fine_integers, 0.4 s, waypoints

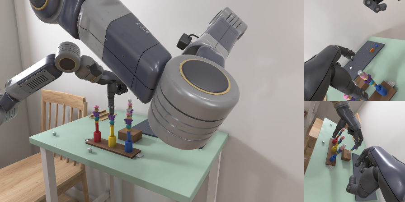R 359 -301 242, 6 16 -98, 34 92 17, 14, tips 17 27 106, 17 67 108, 6 44 74, -10 40 66, -21 39 59. L 372 -130 188, 31 -14 -94, -86 39 -34, 96, tips 15 11 123, 24 -104 125, 6 -104 126, -10 -41 65, -22 -39 60. Base. Camera -215 -558 391, 84 47 -26, 49 -87 2
35901,-30116,24211,5444,30469,2641,1370,1710,2679,10636,1719,6745,10797,600,4353,7394,-961,4030,6572,-2123,3869,5946,37178,-12963,18772,-15829,24598,-4247,9600,1500,1137,12314,2370,-10438,12474,616,-10388,12559,-983,-4069,6546,-2159,-3916,5958,0,0,0

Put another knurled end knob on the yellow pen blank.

35933,-30172,24184,5445,30469,2633,1394,1707,2686,10635,1717,6729,10789,575,4372,7369,-966,4034,6523,-2101,3864,5951,37630,-13332,18512,-22437,21118,-1112,6077,1508,-1000,12450,2347,-8317,12564,612,-8310,12502,-983,-4067,6521,-2139,-3926,5957,-1,2,0
